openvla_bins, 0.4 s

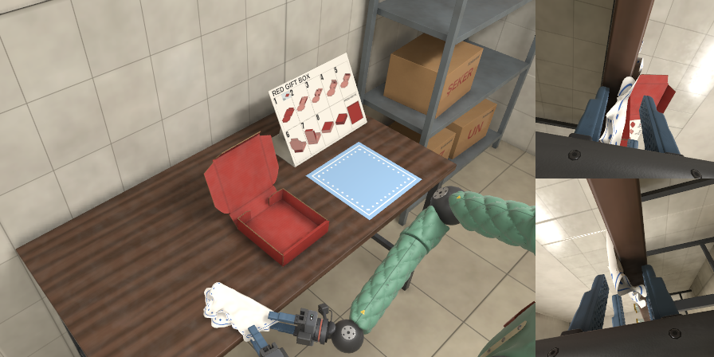R 14 396 1365, -97 -15 17, 1 74 68, 38. L -39 426 1334, -51 -58 64, 0 -74 -68, 35. Base. Camera 1214, 0 -74 -68

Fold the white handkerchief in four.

128 127 128 128 127 129 54 128 128 128 128 128 128 49 128 128 128
